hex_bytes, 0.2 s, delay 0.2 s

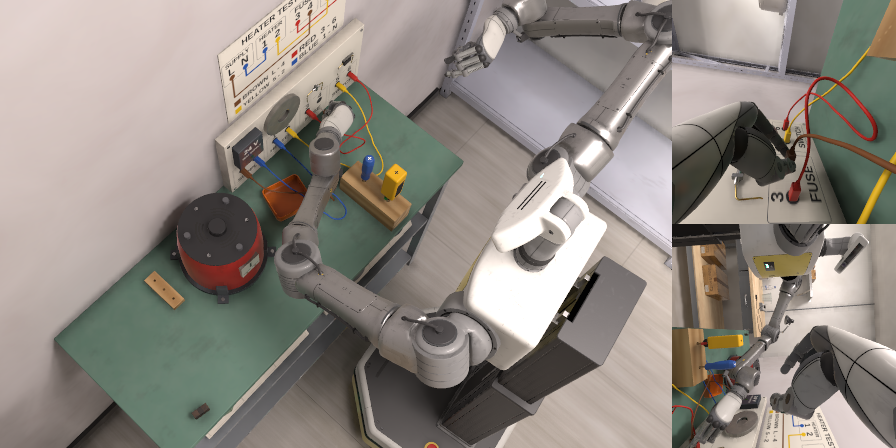R 354 1384 1023, -81 57 -9, -12 -32 -94, 19, tips 15 26 134, 17 76 135, 7 47 80, -10 43 71. L 75 1660 1053, -35 67 65, -72 25 -64, 0, tips 17 -39 134, 17 -61 136, 7 -49 67, -11 -46 60. Base. Camera 1755, 5 92 40, 100 -6 0

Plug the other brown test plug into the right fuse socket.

800800800800800800D068008008008008008008008008008008008007F67CF86B7BC7E4819FFF7F480B7FF800800800800800800800800800800800800
